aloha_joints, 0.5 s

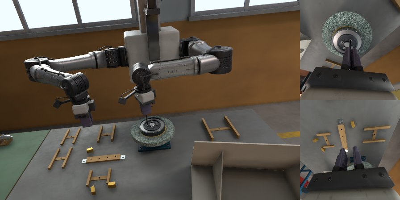R joints 105 67 -102 116 96 -89 -42, 450 -350 181, 0 0 -100, -100 0 0, 19. L joints 96 3 -91 95 97 -90 -161, 433 -101 181, -1 2 -100, -95 -30 0, 5. Torso joints 279. Base. Camera 1127 -141 627, -87 8 -49, 14 99 -9
[1.682, 0.053, -1.591, 1.659, 1.686, -1.563, -2.805, 0.05, 1.837, 1.178, -1.788, 2.019, 1.673, -1.554, -0.740, 0.20, 0.279, 0.000, 0.000, 0.000]

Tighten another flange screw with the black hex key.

[1.721, 0.055, -1.612, 1.657, 1.733, -1.533, -1.981, 0.00, 1.836, 1.178, -1.789, 2.020, 1.673, -1.553, -0.740, 0.20, 0.280, 0.000, 0.000, 0.000]
